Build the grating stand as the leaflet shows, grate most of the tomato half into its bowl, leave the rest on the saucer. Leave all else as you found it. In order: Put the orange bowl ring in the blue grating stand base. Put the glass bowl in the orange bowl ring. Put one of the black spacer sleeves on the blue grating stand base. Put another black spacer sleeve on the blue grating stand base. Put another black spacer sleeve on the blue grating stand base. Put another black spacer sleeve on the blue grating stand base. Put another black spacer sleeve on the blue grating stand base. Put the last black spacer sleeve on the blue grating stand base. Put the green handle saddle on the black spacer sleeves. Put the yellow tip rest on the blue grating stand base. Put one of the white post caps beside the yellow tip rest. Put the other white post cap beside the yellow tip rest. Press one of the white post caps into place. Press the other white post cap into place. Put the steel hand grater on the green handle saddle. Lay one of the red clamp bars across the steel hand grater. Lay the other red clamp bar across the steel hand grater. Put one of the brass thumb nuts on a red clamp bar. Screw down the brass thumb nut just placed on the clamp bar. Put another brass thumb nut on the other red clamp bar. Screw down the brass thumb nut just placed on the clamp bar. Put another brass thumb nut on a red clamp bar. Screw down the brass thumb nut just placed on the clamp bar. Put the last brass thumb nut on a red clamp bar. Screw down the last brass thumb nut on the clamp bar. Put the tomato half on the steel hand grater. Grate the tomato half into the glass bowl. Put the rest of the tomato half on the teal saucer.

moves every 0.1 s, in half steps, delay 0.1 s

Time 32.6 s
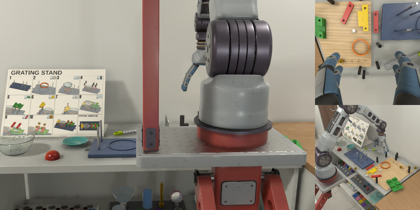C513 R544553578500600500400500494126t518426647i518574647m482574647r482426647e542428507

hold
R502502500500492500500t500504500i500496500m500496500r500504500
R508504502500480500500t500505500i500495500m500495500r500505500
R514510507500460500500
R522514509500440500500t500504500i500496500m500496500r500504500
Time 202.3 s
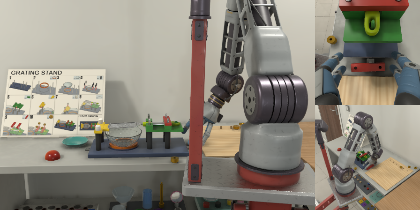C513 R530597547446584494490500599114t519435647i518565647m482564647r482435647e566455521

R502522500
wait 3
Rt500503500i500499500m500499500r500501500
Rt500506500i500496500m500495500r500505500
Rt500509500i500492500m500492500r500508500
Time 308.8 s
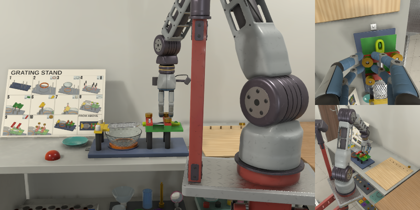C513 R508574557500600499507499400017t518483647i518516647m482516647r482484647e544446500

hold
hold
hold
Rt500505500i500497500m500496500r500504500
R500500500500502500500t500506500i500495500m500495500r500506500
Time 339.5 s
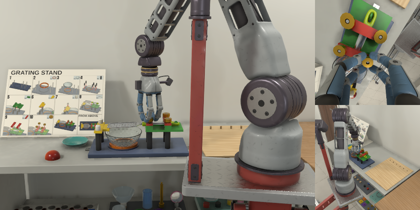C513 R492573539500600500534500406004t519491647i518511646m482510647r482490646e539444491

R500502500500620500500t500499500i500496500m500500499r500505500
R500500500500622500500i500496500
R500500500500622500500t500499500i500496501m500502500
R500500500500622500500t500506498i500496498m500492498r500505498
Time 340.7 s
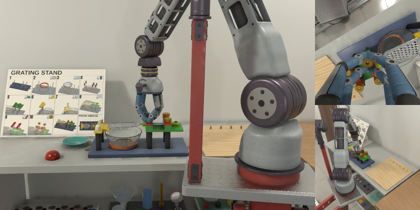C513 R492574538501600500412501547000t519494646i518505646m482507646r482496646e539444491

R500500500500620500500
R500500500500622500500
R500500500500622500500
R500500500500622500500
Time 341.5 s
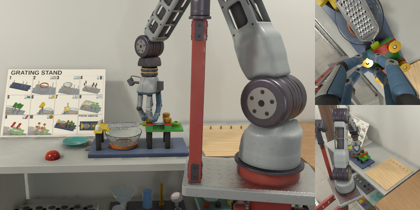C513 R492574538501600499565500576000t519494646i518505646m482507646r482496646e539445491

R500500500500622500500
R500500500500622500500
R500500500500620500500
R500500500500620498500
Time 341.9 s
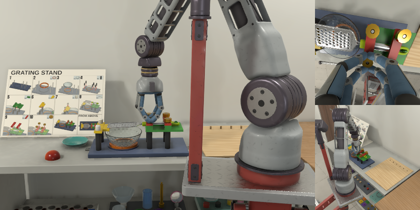C513 R492574538500600499599500512000t519494646i518505646m482507646r482496646e539445491

R500500500500614498500
R500500500500574500500
R500500500500532500500t499510495i500487493m500485492r500515492
Rt499508496i500490495m500487494r500512494
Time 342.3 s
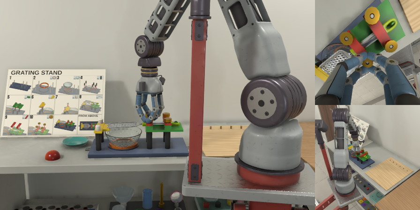C513 R492574538500600499582499443000t519494646i518505646m482507646r482496646e539445491

hold
hold
R500500500500498500500t500504499i500495498m500494498r500504498
R500500500500490500500t500499500i500501500m500501500r500498500
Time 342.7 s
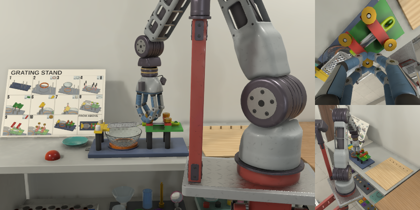C513 R492574538501600499581499441000t519494646i518506646m482507646r482495646e538445491

R500500500500450500500t500496500i500505500m500504500r500495500
R500500500500408500500t500492500i500508500m500507500r500492500
R500500500500384500500t500490500i500510500m500510500r500489500
R500500500500380500500m500509500
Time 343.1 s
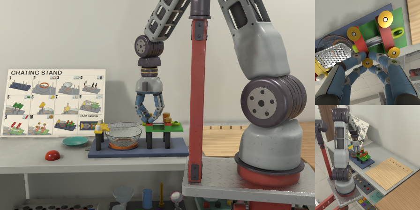C513 R492574538501600499599499490010t519487646i518513646m482513646r482488646e538445491

R500500500500378502500t500497500i500503500m500505500r500496500
R500500500500378502500m500501500
R500500500500378500500m500499500
R500500500500378500500
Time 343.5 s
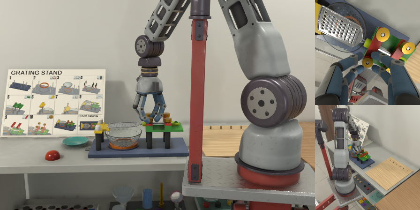C513 R492574538500600500580500560017t519483646i518516646m482517646r482483646e539445491

R500500500500378500500
R500500500500378500500
R500500500500378500500
R500500500500378500500
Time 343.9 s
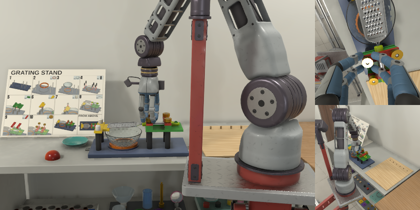C513 R492574538501600500508500600017t519483646i518516646m482517646r482484646e538445491

R500500500500378500500
R500500500500378500500
R500500500500378500500
R500500500500378500500
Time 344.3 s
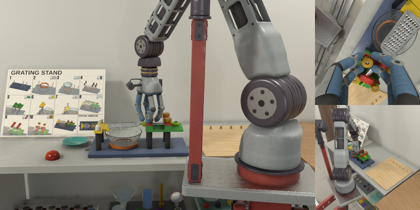C513 R492574538501600500430500572017t519484646i518516646m482517646r482484646e538445491

R500500500500378500500
R500500500500378500500
R500500500500380500500
R500500500500380500500
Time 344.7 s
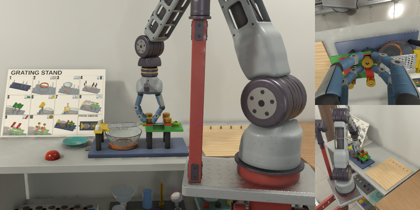C513 R492574538500600500400500495017t519484646i518516646m482517646r482484646e539444491

R500500502500378500500
R500500500500378500500
R500500500500378500500
R500500500500378500500
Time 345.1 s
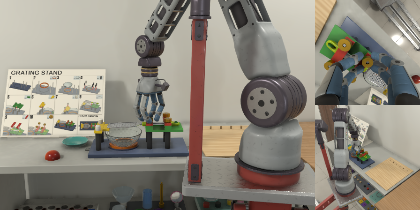C513 R492574538500600500437500422017t519484646i518516646m482517646r482484646e539445491

R500500500500378500500
R500500500500378500500
R500500500500378500500
R500500500500386500500
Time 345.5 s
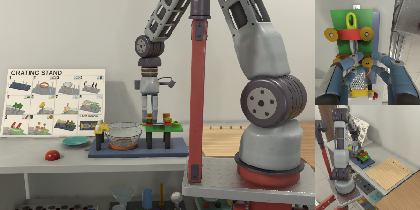C513 R492574538500600499517499401017t519484646i518516646m482516646r482484646e539445491

R500500500500426500500
R500500500502468500500
hold
R500500500500500500500
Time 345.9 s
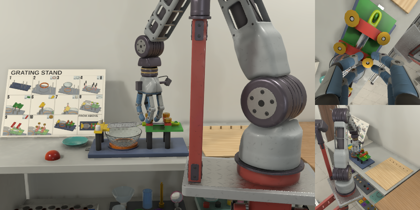C513 R492574538500600500558500418017t519484646i518516646m482516646r482484646e539445491

hold
hold
R500500500500502500500t500503500i500498500m500497500r500503500
Rt500505500i500496500m500496500r500505500
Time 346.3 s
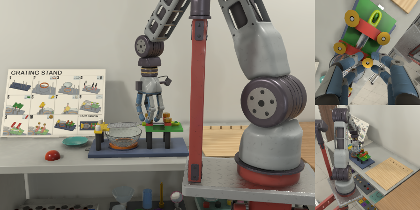C513 R492574538500600500557499418017t519484646i518516646m482516646r482484646e539445491

R500500500500504500500m500496500
Rt500505500i500496500m500496500r500505500
R500500500500504500500t500505500i500496500m500496500r500505500
R500500500500510500500t500505500i500496500m500496500r500505500
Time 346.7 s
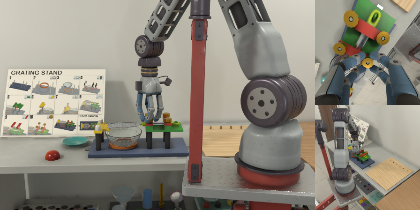C513 R492574538500600500556499417007t519489646i518512646m482512646r482489647e539445491

R500500500500548500500t500505500i500496500m500495500r500505500
R500500500500590500500t500504500i500496500m500501500r500505500
R500500500500616500500t500501500i500499500m500499500r500501500
R500500500500622500500t500506497i500493497m500491496r500508496
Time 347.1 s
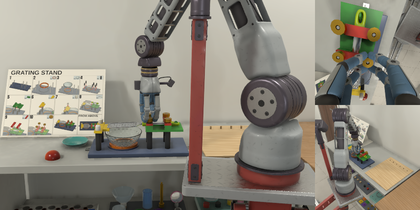C513 R492574539500600500507500400000t519493647i518508646m482510647r482495647e539445491

R500500500500622500500t500511495i500486494m500483493r500514493
R500500500500622500500t499514493i500482491m500480491r500518491
R500500500500622500500r500517491
R500500500500622500500
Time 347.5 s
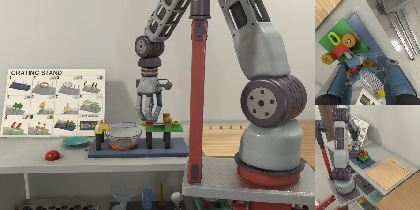C513 R492574539500600500437500422000t519495646i518506646m482507646r482496646e539445491

R500500500500620500500
R498500500500620500500i500484492
R498500500500622500500
R500498500500622500500
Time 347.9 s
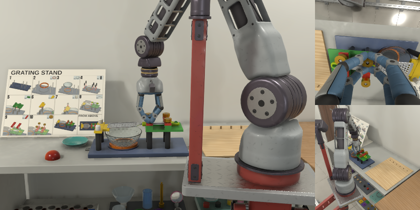C513 R492574538501600500400501494000t519495646i518506646m482504645r482498645e538445491

R500498500500622500500
R500500500500622500500
R500500500500622500500
R500500500500622500500
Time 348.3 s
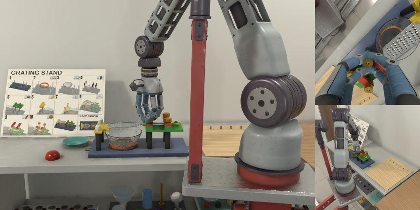C513 R492574538501600500430501571000t519495646i518506646m482505645r482498645e538445491

R498500500500622500500
R498500500500622500500
R500498500502622500500
R500498502502622500500
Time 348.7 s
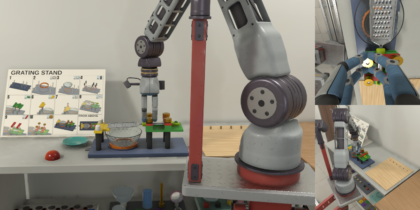C513 R492574538501600499507501600000t519495646i518506646m482505645r482498645e538445491

R500500502500620500500
R500500502500620500500
R500498502500622500500
R500498502500622500500
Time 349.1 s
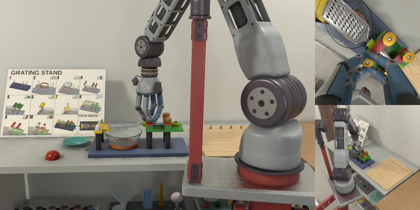C513 R492574538501600500579500561000t519495646i518506646m482504645r482498645e538445491

R500498502500622500500
R500498502500622500500
R500498502500622500500
R500498502500614500500
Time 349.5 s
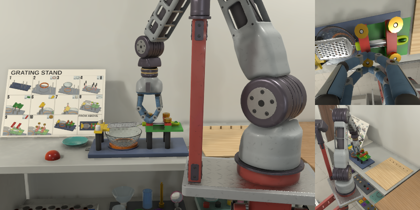C513 R492574538500600499598500481000t519495646i518506646m482505646r482498645e538445491

R500498502500574498500
R500498500500532498500
R502498500500506500500
hold
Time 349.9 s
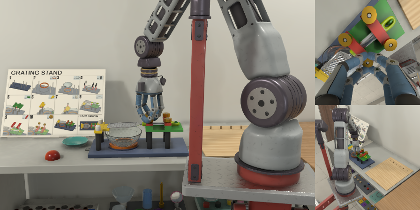C513 R492574538501600500581499441000t519495646i518506646m482505646r482498645e538445491

Rt500509496i500489495m500490495r500509496
Rt500510495i500487494m500488494r500511495
Rt500508496i500489495m500490495r500508496
R500500502500498500500t499501498i500497498m500499498r500500499
R500500502500472500500t499492500i500506500m500508500r500490501
R500498502500428500500t499490500i500509501m500511501r500486502
R502498500500392500500t500490501i500510501m500512502r500485502
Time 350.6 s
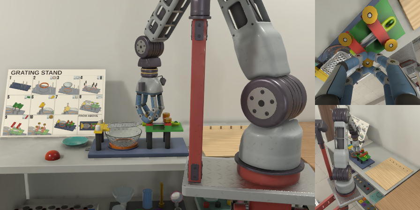C513 R492574538500600499584499446000t519493646i518508646m482506645r482497645e538445491

R502500500500378500500m500510502r500488502
R500500500500378500500t500498500i500503500m500506501r500496500
R500500500500378500500m500501500r500500499
R500500500500378500500i500499500m500498500r500502500
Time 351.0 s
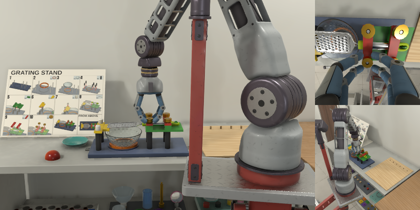C513 R492574539501600500598500521017t519483647i518517647m482518647r482482647e538445491

R500500500500378500500
R500500500500378500500r500501500
R500500500500378500500
R500500500500378500500
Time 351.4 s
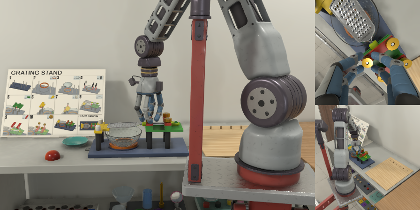C513 R492574539501600500548500588016t518484646i518516647m482516647r482484647e538445491

R500500500500378500500
R500500500500378500500
R500500500500378500500
R500500500500378500500
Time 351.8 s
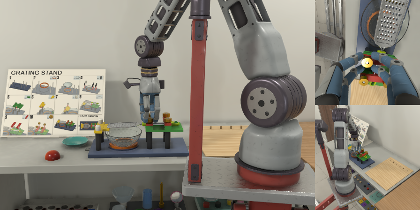C513 R492574539501600500466500594016t518484646i518516647m482516647r482484646e538445491

R500500500498378500500
R500500500498380500500
R500502500500380500500
R500500500500378500500
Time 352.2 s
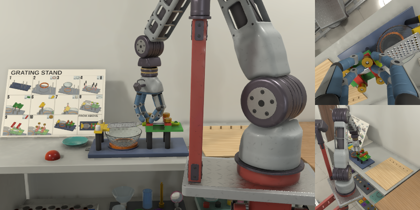C513 R492574539501600499407501537016t518484646i518516647m482516647r482484646e538445491

R500500500500378500500
R500500500500378500500
R500500500500378500500
R500500500500378500500
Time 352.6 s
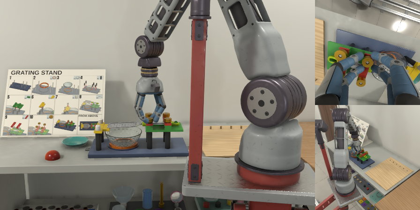C513 R492574538501600500411500455016t518484646i518516647m482516647r482484646e538445491

R500500500500378500500
R500500500500378500500
R500500500500378500500
R500500500500378500500
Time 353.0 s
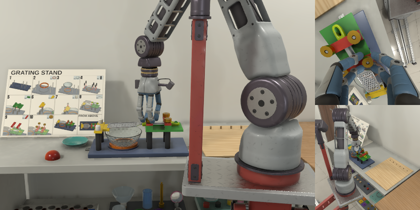C513 R492574539501600500475500403016t518484646i518516647m482516647r482484646e538445491

R500500500500378500500
R500500500500404500500
R500500500500448500500
hold
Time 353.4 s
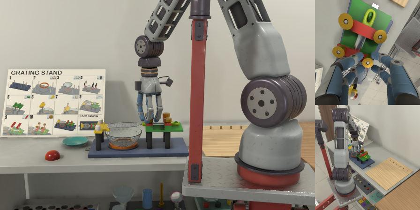C513 R492574539501600500552499414016t518484646i518516647m482516647r482484646e538445491

hold
hold
R500500500500502500500t500503500i500497500m500496500r500503500
R500500500500504500500t500505500i500495500m500494500r500505500
Ri500495500
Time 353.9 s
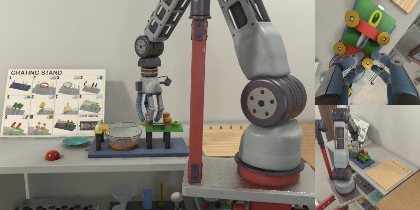C513 R492574539501600500557499418016t518484646i518516647m482516647r482484646e538445491

R500500500500502500500t500505500i500495500m500494500r500505500
R500500500500502500500t500505500i500495500m500494500r500505500
R500500500500512500500t500505500i500495500m500499499r500505500
R500500500500550500500t500501500i500495500r500505500
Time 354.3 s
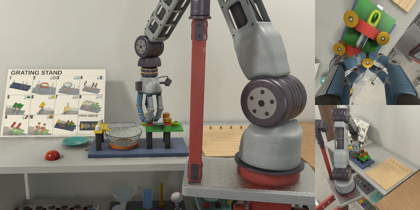C513 R492574538501600500555499417003t518491647i518510647m482510648r482490647e538445491

R500500500500592500500t500506497i500490496m500487495r500509496
R500500500500614500500t500519490i500473484m500469483r500526484
R500500500500620500500t500530480i500461468m500456468r500539469
R500498500500622500500t500528481i500462469m500460468r500537470
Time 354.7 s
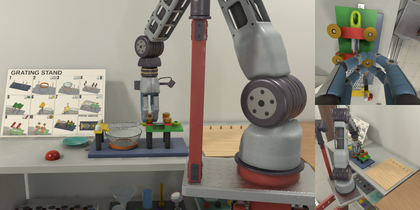C513 R492574538501600500507500400000t519495645i518504645m482504645r482497645e538445491

R500498502500622500500t499527481i500463469m500460468r500537470
R500498502500622500500t499528480i500461467m500458466r500538469
R500496502500622500500m500458465
R500496500500622500500
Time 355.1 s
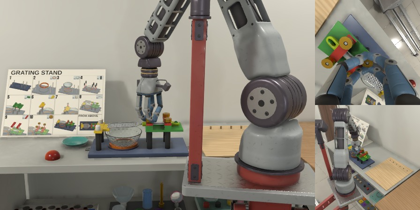C513 R492574538501600499430500429000t520497644i518503645m482504645r482498644e538445491

R500498500500622500500t498528480
R500498500500622500500
R502496500500620500500
R502496500500620500500
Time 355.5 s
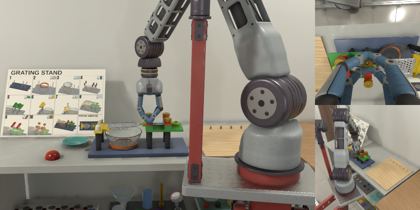C513 R492574538500600500400500506000t520497644i518503645m482504645r482498644e538445491

R500498500500622500500
R500498500500622500500
R500496500500622500500
R500496500500622500500i500460466r500538468
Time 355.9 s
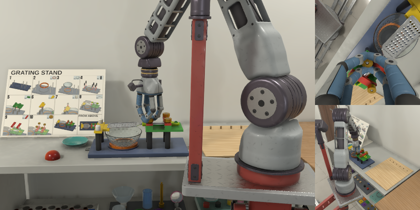C513 R492574538500600500438500578000t520497644i518503645m482504645r482498644e538445491

R500498500500622500500
R500498500500622500500
R500496500500622500500
R500496500500622500500
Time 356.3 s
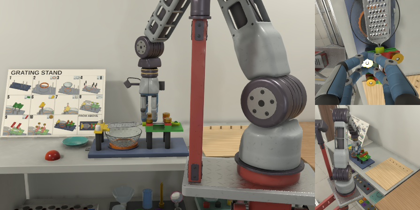C513 R492574538501600500518500598000t520497644i518504645m482504645r482498644e538445491

R500496500500622500500
R498496500500622500500
R498496500500622500500
R500496500500620500500
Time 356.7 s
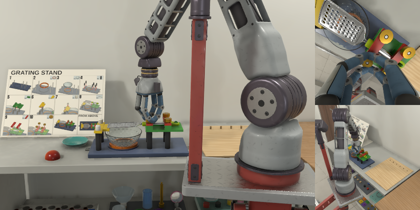C513 R492574538501600500590500543000t520497644i518504645m482504645r482498644e538445491

R500496502500620500500
R500496502500622500500
R500496502500614500500
R500496500500576500500
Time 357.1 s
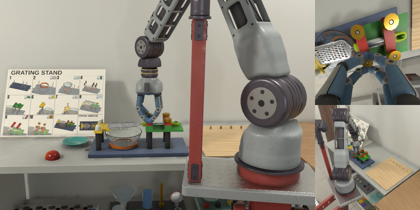C513 R492574538500600499596499471000t520497644i518504645m482504646r482498644e538445491

hold
Rm500456463
R500498502r500537469
Ri500459465
Rt498526483i500462470m500459467r500534474
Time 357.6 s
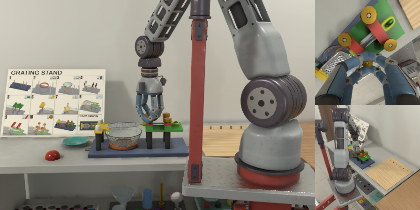C513 R492574538500600499581499442000t520496644i518505646m482506647r482498643e538445491

Rt499512493i500479486m500476484r500517489
R500498502500498500500t499495500i500502498m500500497r500495501
Rt499488502i500511501m500510500r500485503
R500498500500474500500
R500498500500432500500i500511502m500509501r500484504
R500500500500398500500i500508502r500488503
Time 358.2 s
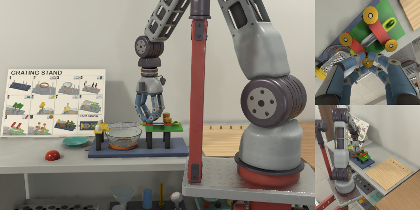C513 R492574538500600500588499452012t519485646i518513646m482514646r482488645e539445491

R500502500500386500500i500503500m500502500r500496501
R500500500500384500500i500501500r500501500
R500500500500384500500i500499499
R500500500500384500500i500499500m500499500
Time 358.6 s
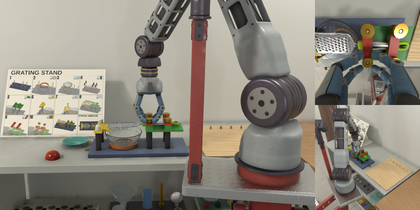C513 R492574539501600500598499518017t519484647i518517647m482517647r482482647e538445491

R500500500500384500500
R500500500500384500500
R500500500500384500500
R500500500500384500500
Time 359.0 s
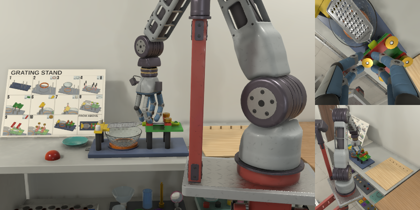C513 R492574539501600500555500584017t519484647i518516647m482516646r482484647e538445491

R502500498500384500500
R502500500500408500500
R500500500500452500500
hold
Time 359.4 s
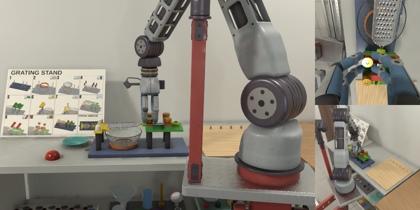C513 R492574539501600500478500597016t519484647i518516647m482516646r482484647e538445491

hold
hold
Rt500504500i500496500m500497500r500504500
R500500500500502500500t500505500i500495500m500495500r500506500
Rt500505500i500495500
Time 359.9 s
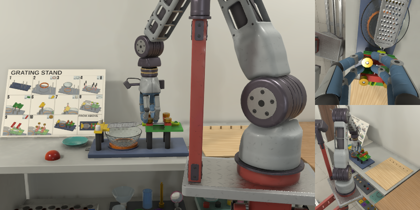C513 R492574538501600500476500597015t519484647i518516647m482515646r482484647e538445491

R500500500500504500500t500505500i500495500m500495500r500506500
Rt500505500i500495500m500495500r500506500
R500500500500510500500t499505500i500495500m500495500r500506500
R500500500500546500500t499505500i500494500m500495500r500506499
